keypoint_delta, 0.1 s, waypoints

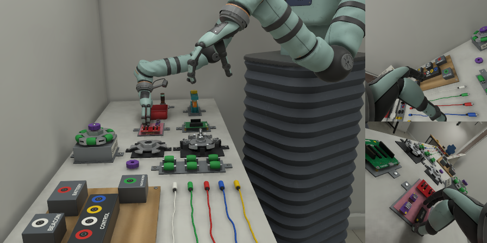R -143 386 1274, 0 100 0, -4 0 -100, 49, tips 13 8 104, 17 70 106, 3 70 105. L 57 128 755, 0 100 0, 86 0 51, 81, tips 13 10 103, 18 -89 104, 3 -90 105. Base. Camera 409, -1 29 96, 100 3 0

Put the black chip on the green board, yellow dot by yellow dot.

R500505500500500505499501496t500500500i500500500m500500500 L500500500500500499500500499 B500500501
